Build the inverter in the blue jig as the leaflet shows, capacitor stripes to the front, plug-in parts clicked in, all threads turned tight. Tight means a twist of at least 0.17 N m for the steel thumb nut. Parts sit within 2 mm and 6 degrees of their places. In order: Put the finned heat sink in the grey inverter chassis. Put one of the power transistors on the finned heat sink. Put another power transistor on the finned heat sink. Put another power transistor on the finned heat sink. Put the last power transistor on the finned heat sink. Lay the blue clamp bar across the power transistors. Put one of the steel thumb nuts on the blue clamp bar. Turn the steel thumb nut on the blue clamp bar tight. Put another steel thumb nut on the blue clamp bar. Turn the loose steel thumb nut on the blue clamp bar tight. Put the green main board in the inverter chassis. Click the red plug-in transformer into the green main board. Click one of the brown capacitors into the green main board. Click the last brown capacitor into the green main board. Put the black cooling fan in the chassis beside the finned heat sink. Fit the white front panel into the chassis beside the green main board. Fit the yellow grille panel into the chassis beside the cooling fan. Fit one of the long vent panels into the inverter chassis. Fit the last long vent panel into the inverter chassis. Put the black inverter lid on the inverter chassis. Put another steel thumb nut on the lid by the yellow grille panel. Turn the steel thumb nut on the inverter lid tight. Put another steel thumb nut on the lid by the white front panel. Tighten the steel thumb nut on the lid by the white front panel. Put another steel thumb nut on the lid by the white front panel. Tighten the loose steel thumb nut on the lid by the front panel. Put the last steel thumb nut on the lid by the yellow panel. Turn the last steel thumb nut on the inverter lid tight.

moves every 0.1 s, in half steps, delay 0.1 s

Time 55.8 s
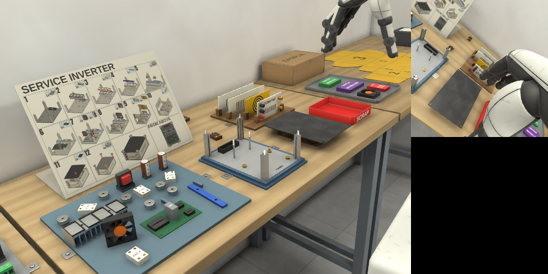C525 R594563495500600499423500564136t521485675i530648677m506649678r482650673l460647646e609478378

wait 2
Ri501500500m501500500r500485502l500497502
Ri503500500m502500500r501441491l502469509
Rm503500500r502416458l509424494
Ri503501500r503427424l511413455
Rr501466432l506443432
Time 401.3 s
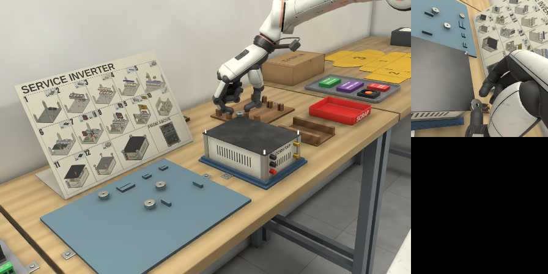C525 R519609514496600499403496476014t525542655i525593656m508562605r486557594l470555584e599520439

hold
R501498498t499499500i499501500
Rt500504500i500497500
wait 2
Rt500502500i500496500
Rt500497500
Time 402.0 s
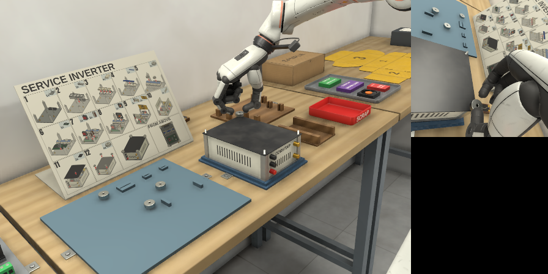C525 R519609514496600499403496476010t525545655i525591657m508562605r486557594l470555584e598520439

Ri500496500
Ri501496500
hold
Ri500496500
Ri500496500
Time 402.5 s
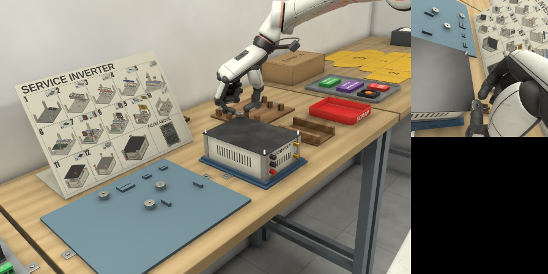C525 R519609514496600499403496476011t525542655i526586657m508562605r486557594l470555584e598520439

Ri500496500
Ri501496500
Rt500504499i500498498
Rt501513496i502491494m500500497r500500497l501500498
Rt502521491i503483488m500500495r500500496l501501496
Rt503525488i505477485r500500496
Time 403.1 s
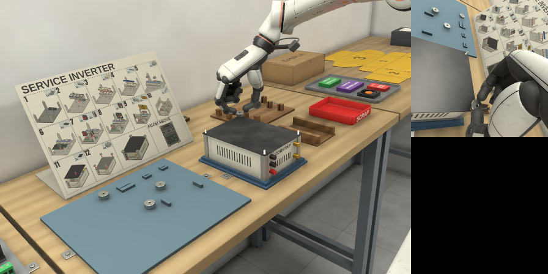C525 R519609514496600499403496476007t525545654i526584657m508562605r486557593l470555584e598520439

Rm500500495r500500496l501501496
Rt503525488i506475485m500500496r500500496l501501497
R502498499500524500500m500500496r500501496l501501497
R502498499498560501500m500500496r500501496l500501497
R504498499500576500500m500500496r500501496l500501497
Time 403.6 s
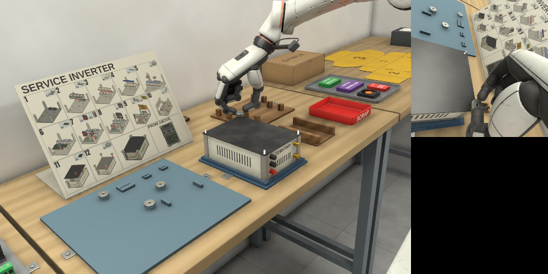C525 R519609514497600499402496483006t525546655i525584657m509562597r486557587l470557578e599518437

R504498499500574500500i505474484m500500496r500501496l500501497
R504498499502564501500m501500496r499501496l500501497
R504496499502542501500
Rm500501497r499502498l500501498
R502498499502502499500
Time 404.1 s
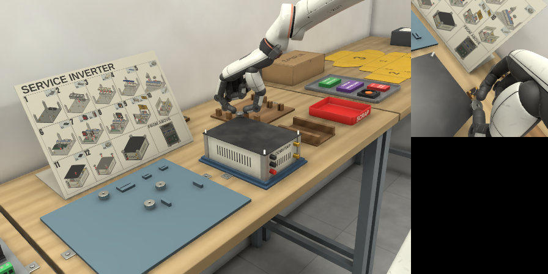C525 R520609514496600500409497541006t521546655i528584658m509562591r486559581l469559573e605510422

hold
Rt508526486m500501499r500502499
R502498499500502500500
R502498499500514500500
R504498499500528500500
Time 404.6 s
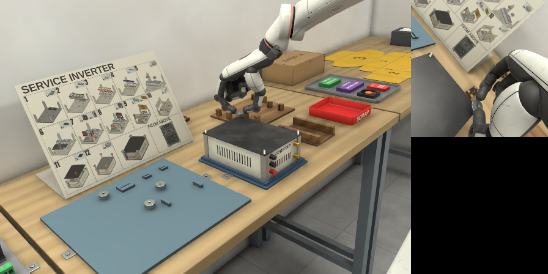C525 R520609514497600500410497543007t521546655i528583658m509564589r486561579l469560572e605510421

R504498499500536500500
R504498499502538499500
R504498499502536499500
R503498497500534500500
R501498498500524500500t511526486i503476484
